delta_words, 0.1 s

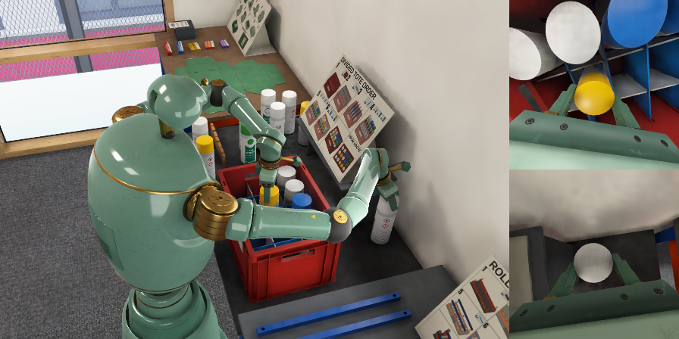R 448 1071 1128, 39 91 14, 35 0 -94, 63. L 57 1063 1155, 0 100 -1, -22 -1 -98, 63. Base. Camera 1264, 0 64 77, 100 -1 0

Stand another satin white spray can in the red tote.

R down 1 tipaway 0 close 10 L left 1 down 1 away 1 tipaway 0 open 10 B500500500
